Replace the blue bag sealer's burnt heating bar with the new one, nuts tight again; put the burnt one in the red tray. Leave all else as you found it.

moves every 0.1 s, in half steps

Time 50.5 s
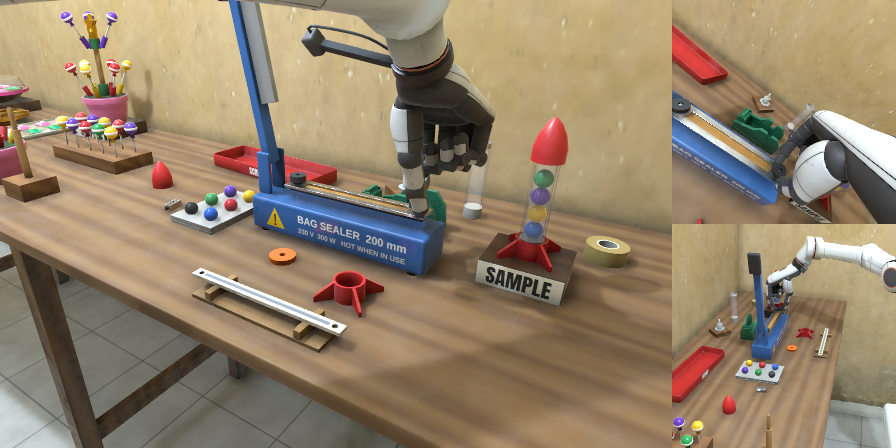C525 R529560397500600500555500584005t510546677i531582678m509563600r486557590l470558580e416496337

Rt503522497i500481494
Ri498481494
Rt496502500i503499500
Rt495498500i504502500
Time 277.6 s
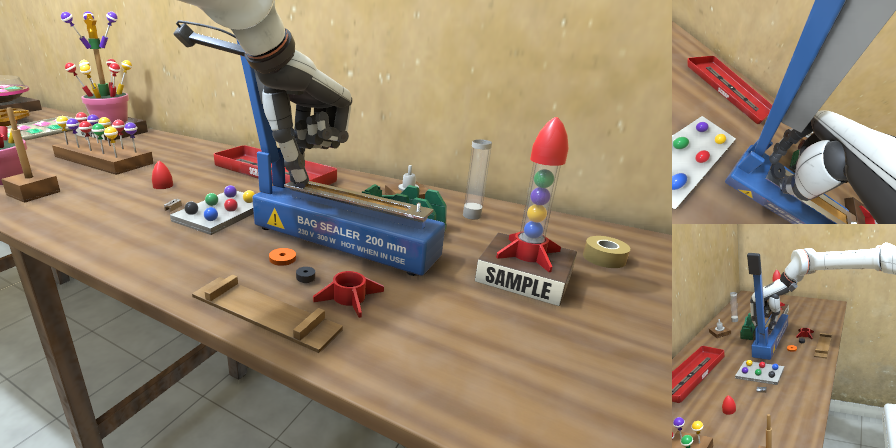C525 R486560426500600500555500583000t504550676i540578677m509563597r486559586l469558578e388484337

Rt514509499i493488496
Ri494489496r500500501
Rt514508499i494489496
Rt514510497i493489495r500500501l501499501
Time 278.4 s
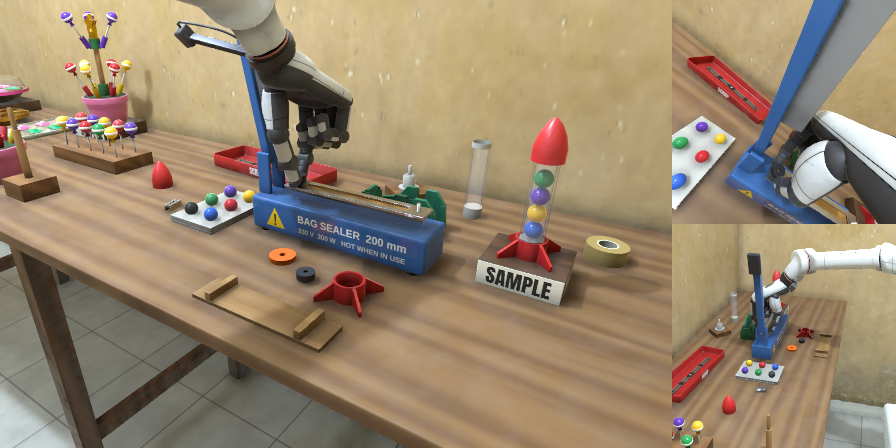C525 R486560426500600500555500583008t516544676i528583678m509563599r486558588l469557580e388484337

Rt511517495i497485495
Rt504500500i497501500
Rt502497500i498503500
Rt501496500i499505500
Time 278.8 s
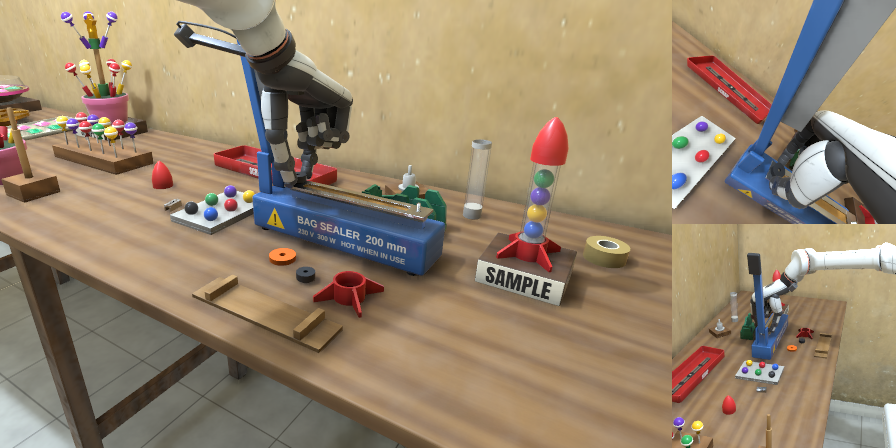C525 R486560426500600500555500583012t522541677i522586678m509563599r486558588l469557580e388484337

Rt498497499i502503499
Rt490500499i510500499
Rt483505500i516495500
Rt482509500i516492500
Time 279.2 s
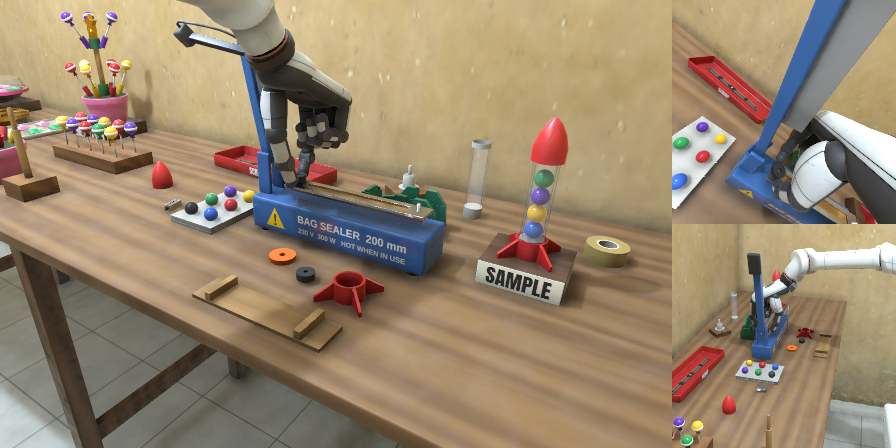C525 R486560426500600500555500583014t513540676i532587678m509563599r486558588l469557580e388484337

Rt490510500i509491500
Rt501512499i499489498
Rt510514498i493486496
Rt512514498i492485495
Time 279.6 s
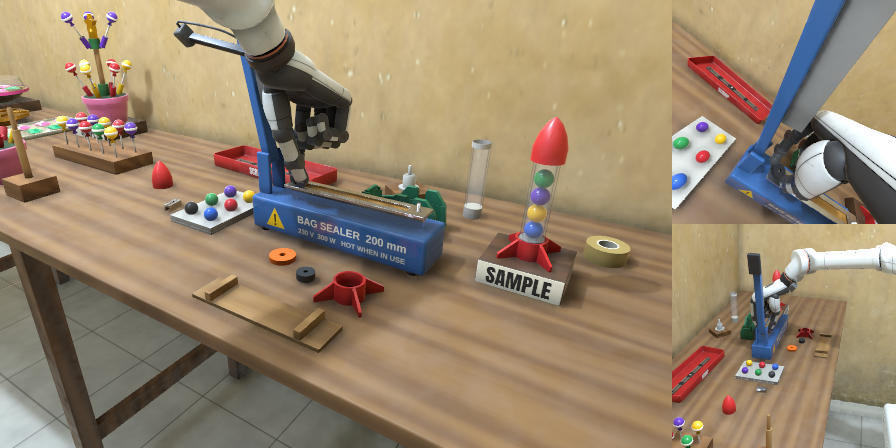C525 R486560426500600500555500583000t505551676i539577677m509563599r486558588l469557580e388484337

Rt513508499i494489496
Rt514508499i494490496
Rt515508498i493490495
Rt515510497i493489495
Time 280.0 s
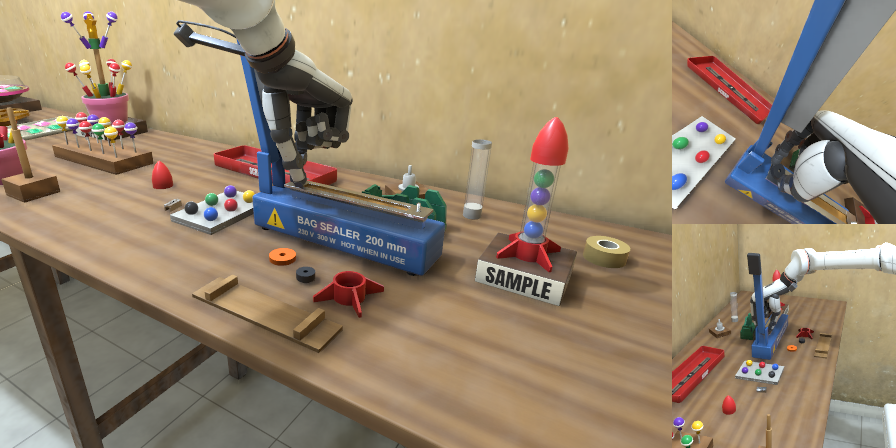C525 R486560426500600500555500583002t508548677i536579678m509563599r486558588l469557580e388484337

Rt515511496i492488494
Rt515513495i493487494
Rt514515495i494486494
Rt512517495i496485495
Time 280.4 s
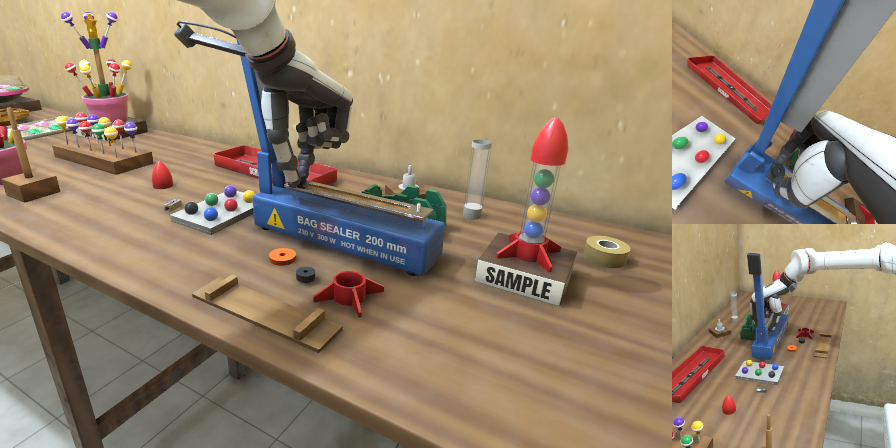C525 R486560426500600500555500583009t517543676i526584678m509563599r486558588l469557580e388484337

Rt510517495
Rt503498500i498502500
Rt502495500i500505500
Rt499496500
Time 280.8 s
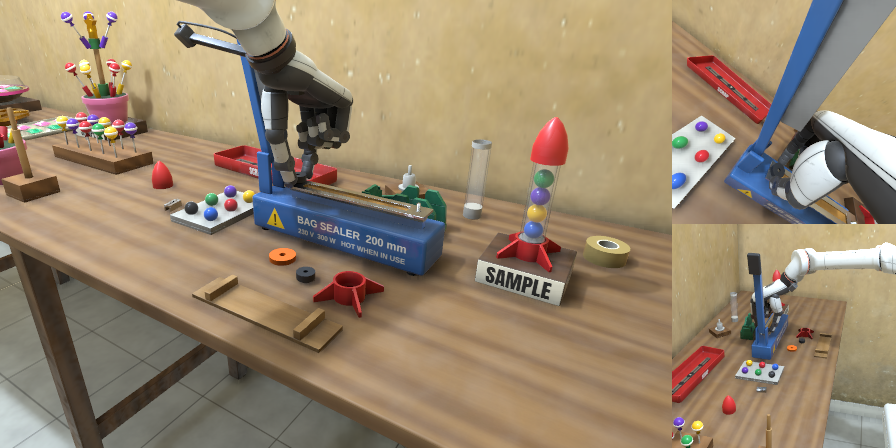C525 R486560426500600500555500583013t522541677i522587678m509563599r486558588l469557580e388484337

Rt493498500i506502500
Rt485503500i513497500
Rt482508500i517492500
Rt487510499i513491499
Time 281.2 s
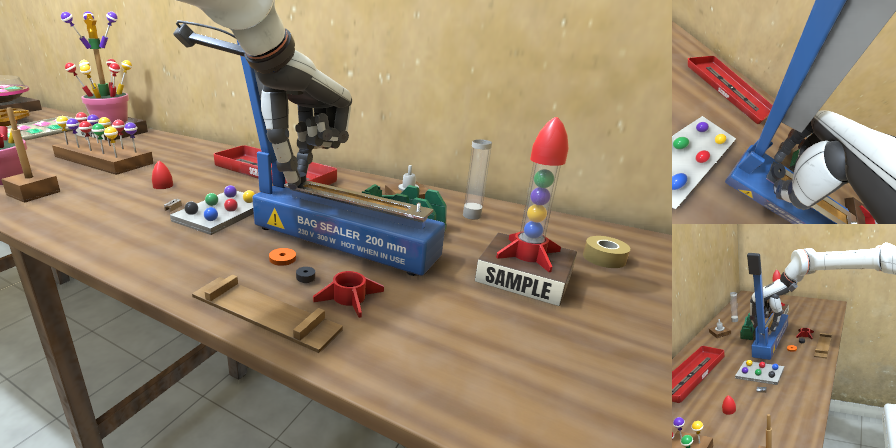C525 R486560426500600500555500583012t509541677i535586678m509563599r486558588l469557580e388484337

Rt497511499i504490498
Rt507513499i495487497
Rt512514498i492485495
Rt513509499i493489496
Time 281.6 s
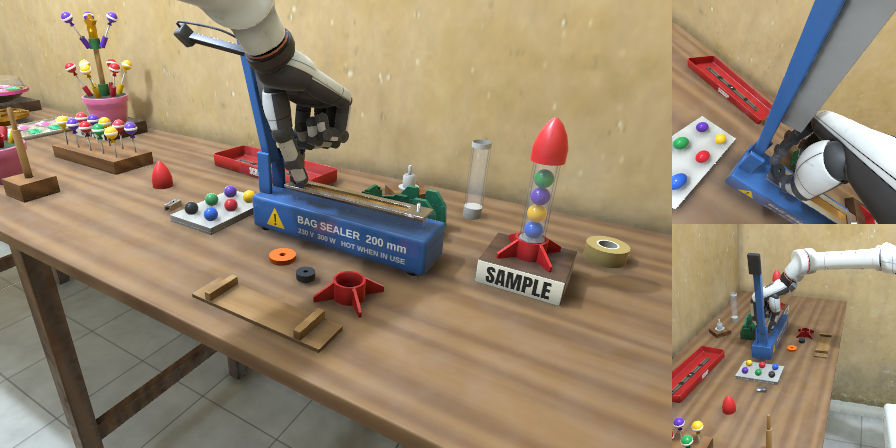C525 R486560426500600500555500583000t505550676i538577678m509563599r486558588l469557580e388484337

Rt513509499
Rt513509498i493489495
Rt515510498i493489495
Rt515511496i492489494
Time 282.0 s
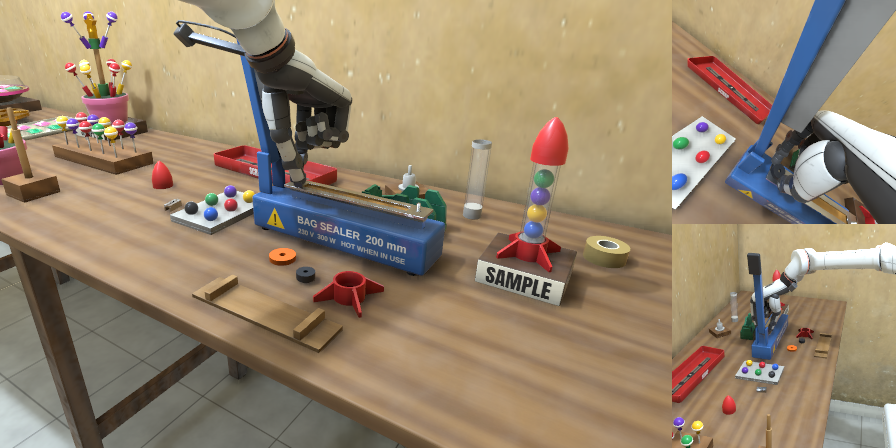C525 R486560426500600500555500583003t508547677i535580678m509563599r486558588l469557580e388484337

Rt516512496i493488494
Rt515514495i493486494
Rt513516495i495485495
Rt510517495
